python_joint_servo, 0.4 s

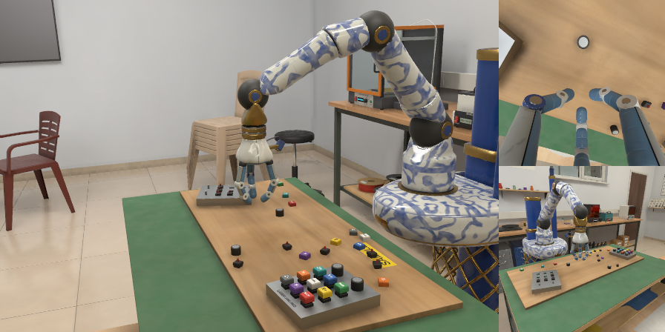R joints -16 34 -21 89 13 58 -94, 570 8 87, 1 0 -100, 7 100 0, 28, tips 0 -22 147, 19 11 146, -19 11 147. Torso joints 494. Base. Camera 892 1092 462, -27 -93 -25, -96 28 -4
arm.servo_j([-0.271, 0.596, -0.360, 1.555, 0.229, 1.019, -1.646])
arm.gripper.move(0.028)
arm.move_thumb(0.000, -0.022, 0.147)
arm.move_index(0.019, 0.011, 0.146)
arm.move_middle(-0.019, 0.011, 0.147)
torso.move(0.494)
base.move(0.000, 0.000, 0.000)

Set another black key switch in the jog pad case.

arm.servo_j([-0.456, 0.604, -0.319, 1.546, 0.210, 1.015, -1.568])
arm.move_thumb(0.000, -0.022, 0.146)
arm.move_index(0.019, 0.011, 0.147)
arm.move_middle(-0.020, 0.011, 0.146)
